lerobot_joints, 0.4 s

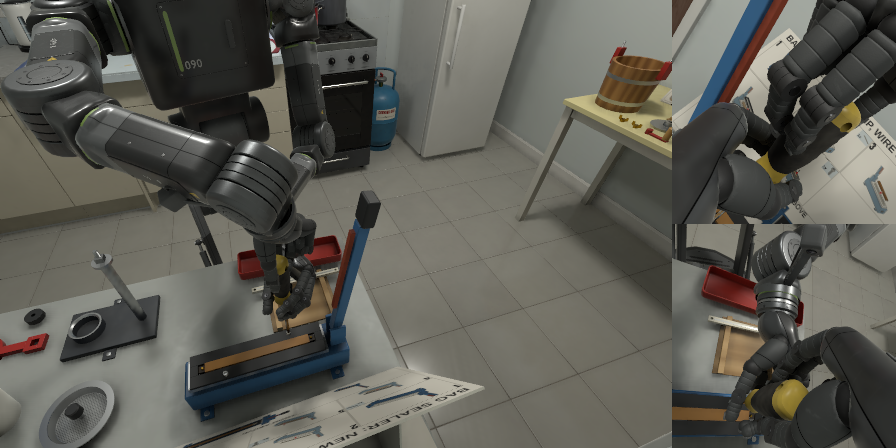R joints 85 9 -88 42 110 -95 -108, 543 -80 250, 16 -13 -98, -77 60 -20, 32, tips 15 22 124, 24 70 125, 7 69 125, -10 43 56, -22 42 51. L joints 22 -2 -49 77 122 38 -22, 559 -101 190, 65 -74 -17, -76 -66 0, 8, tips 15 -35 125, 23 -59 126, 6 -58 125, -10 -40 66, -21 -39 59. Torso joints 390. Base. Camera 877 -176 659, -63 38 -68, 52 85 -1
{"right_j1.pos": 84.8, "right_j2.pos": 8.9, "right_j3.pos": -88.3, "right_j4.pos": 41.8, "right_j5.pos": 109.6, "right_j6.pos": -95.2, "right_j7.pos": -108.4, "right_grip.pos": 34, "right_thumb_x.pos": 14.9, "right_thumb_y.pos": 21.9, "right_thumb_z.pos": 124.4, "right_index_x.pos": 23.7, "right_index_y.pos": 69.7, "right_index_z.pos": 125.2, "right_middle_x.pos": 6.6, "right_middle_y.pos": 68.8, "right_middle_z.pos": 125.0, "right_ring_x.pos": -10.1, "right_ring_y.pos": 43.0, "right_ring_z.pos": 55.7, "right_little_x.pos": -22.0, "right_little_y.pos": 42.3, "right_little_z.pos": 50.7, "left_j1.pos": 21.7, "left_j2.pos": -1.8, "left_j3.pos": -48.7, "left_j4.pos": 77.4, "left_j5.pos": 122.4, "left_j6.pos": 37.8, "left_j7.pos": -21.8, "left_grip.pos": 8, "left_thumb_x.pos": 15.0, "left_thumb_y.pos": -35.1, "left_thumb_z.pos": 124.8, "left_index_x.pos": 23.5, "left_index_y.pos": -58.6, "left_index_z.pos": 125.5, "left_middle_x.pos": 6.4, "left_middle_y.pos": -57.8, "left_middle_z.pos": 125.4, "left_ring_x.pos": -9.8, "left_ring_y.pos": -40.0, "left_ring_z.pos": 65.8, "left_little_x.pos": -21.5, "left_little_y.pos": -39.2, "left_little_z.pos": 59.3, "t1.pos": 390.5, "forward.pos": 0.0, "left.pos": 0.0, "turn_left.pos": 0.0}

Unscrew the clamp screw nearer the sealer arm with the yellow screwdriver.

{"right_j1.pos": 88.3, "right_j2.pos": 23.7, "right_j3.pos": -92.8, "right_j4.pos": 69.5, "right_j5.pos": 105.5, "right_j6.pos": -67.5, "right_j7.pos": -47.0, "right_grip.pos": 59, "right_thumb_x.pos": 14.9, "right_thumb_y.pos": 10.6, "right_thumb_z.pos": 124.3, "right_index_x.pos": 23.7, "right_index_y.pos": 82.9, "right_index_z.pos": 125.3, "right_middle_x.pos": 6.6, "right_middle_y.pos": 83.4, "right_middle_z.pos": 125.0, "right_ring_x.pos": -10.0, "right_ring_y.pos": 40.8, "right_ring_z.pos": 61.4, "right_little_x.pos": -22.0, "right_little_y.pos": 40.2, "right_little_z.pos": 54.8, "left_j1.pos": 21.6, "left_j2.pos": -1.8, "left_j3.pos": -48.7, "left_j4.pos": 77.6, "left_j5.pos": 122.6, "left_j6.pos": 37.9, "left_j7.pos": -22.1, "left_grip.pos": 8, "left_thumb_x.pos": 15.3, "left_thumb_y.pos": -34.7, "left_thumb_z.pos": 124.4, "left_index_x.pos": 23.4, "left_index_y.pos": -57.9, "left_index_z.pos": 125.8, "left_middle_x.pos": 6.5, "left_middle_y.pos": -58.0, "left_middle_z.pos": 125.5, "left_ring_x.pos": -10.1, "left_ring_y.pos": -40.1, "left_ring_z.pos": 66.4, "left_little_x.pos": -21.2, "left_little_y.pos": -39.0, "left_little_z.pos": 59.8, "t1.pos": 389.4, "forward.pos": 0.0, "left.pos": 0.0, "turn_left.pos": 0.0}
